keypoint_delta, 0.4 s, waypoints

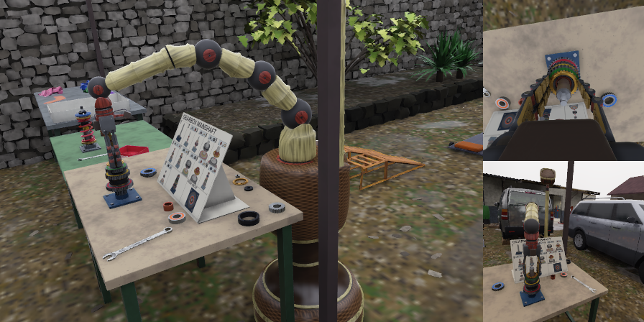R -531 498 1455, 1 100 0, -41 0 91, 62. Base. Camera 670, -3 35 94, 100 7 0

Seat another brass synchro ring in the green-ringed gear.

R501510500496500508503500491 B500500500
